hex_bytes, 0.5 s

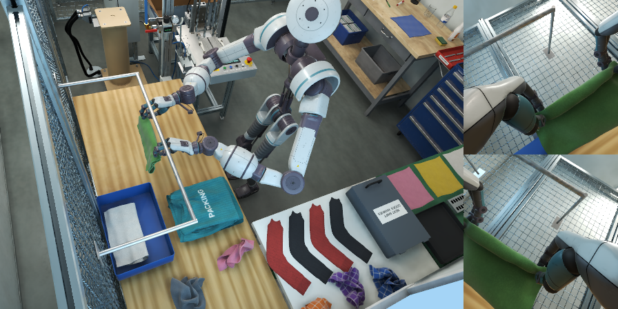R -184 1409 1115, -65 65 -38, -57 -76 -33, 6, tips 21 47 151, 26 74 156, 5 74 155. L -94 1412 897, -73 66 -18, 64 75 15, 4, tips 22 -52 151, 29 -77 155, 6 -77 154. Base. Camera 1669, 16 82 55, 98 -19 0

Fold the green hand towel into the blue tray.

800800800800800800FFF800800800800800800800800800800800800800800800FFF8008008008008008008008008009069C384C
